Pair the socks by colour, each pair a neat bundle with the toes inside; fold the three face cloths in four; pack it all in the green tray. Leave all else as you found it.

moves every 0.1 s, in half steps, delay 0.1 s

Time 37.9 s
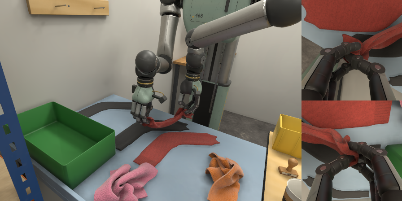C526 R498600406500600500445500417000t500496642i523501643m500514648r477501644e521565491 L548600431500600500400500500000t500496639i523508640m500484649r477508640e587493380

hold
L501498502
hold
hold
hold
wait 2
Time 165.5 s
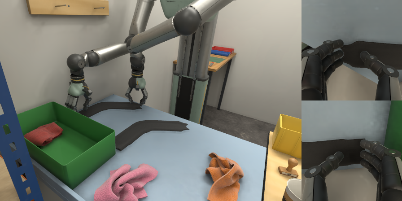C526 R420615447498600497445496417034t500473645i523525647m500525647r477525647e478545518 L487615478500600500400500499034t500527645i523475647m500475646r477475647e535508435

R506512499 L497510502499500498500
R507514500 L494514501
R507514500 L494514501e500514516
R506516499498500501500 L494514501499500498500e502518520
R506514499 L497514502e501516521
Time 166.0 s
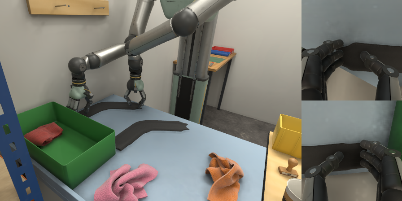C526 R421620446498600497445496417034t500473645i523525647m500525647r477525647e478545517 L485619478501600500400501499034t500527645i523475647m500475646r477475647e534510439

R506510499 L497510502
R506506499 L498506501500500500500
R504502500
L503500501
hold
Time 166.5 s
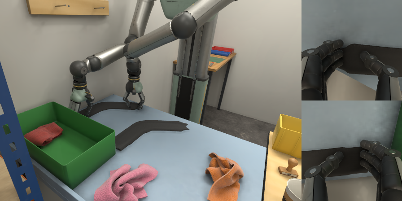C526 R422623446498600496445496417034t500473645i523525647m500525647r477525647e478545517 L484622478502600500400502499034t500527645i523475647m500475646r477475647e534512442

hold
L503500501
R503500501 L503502501
R503504501 L503502501
R503504501 L503502501
R503504501 L503504501
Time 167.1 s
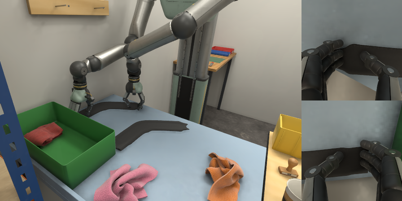C526 R422623446498600496445496417034t500473645i523525647m500525647r477525647e478545517 L484622478502600500400502499034t500527645i523475647m500475646r477475647e534513442

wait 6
Lr500500499
Lt500501501
hold
R503504501 L504504500
Lr500500501
hold
hold
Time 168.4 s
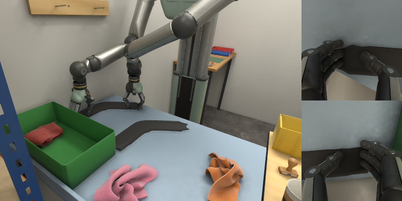C526 R422623446498600497445496417034t500473645i523525647m500525647r477525647e478544517 L484623478502600500400502499034t500526645i523475647m500475646r477475646e534513442

Rt500501501i500498500m500498500r500498500 Lt500499500i500502500m500501500r500501500
R504504502t500503499i500497499r500498499 Lt500497500r500502500
Rt500509498i500494499m500495499r500495499 Lt500491498i500505499m500504499r500505499
R505506504t500515495i500491497m500493498r500492498 Lt500485495i500507498m500507498r500508498
Rt500516495i500492498m500492498r500492498 Lt500484495i500508498m500508498r500509498
R505502504t500513496i500493498m500493498r500492498 Lt500487495i500507498m500508498r500508498
R505502504i500495499m500494499r500494499 L504500500t500491497i500506499m500506499r500506499
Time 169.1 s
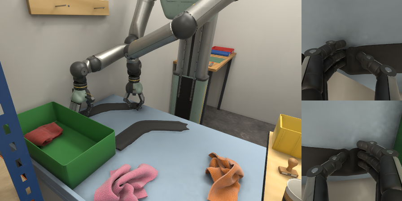C526 R422624446498600497445496417017t500484642i523517645m500518645r477518645e478545517 L484623478502600500400502499017t500516642i523482645m500481645r477481645e534513442

R505502504t500506499i500495499m500495499r500495499 L505502501i500505499m500505499r500505499
R505502504i500496500m500495500r500495500 Lt500496500i500504500m500504500r500504500
R505502504t500504500i500496500 L503502501t500497500i500503500m500504500r500504500
R505504504t500504500i500496500m500496500r500496500 Lt500497500i500503500
Rt500504499m500495499r500496499 L503504501t500496500i500503500m500503500r500503500
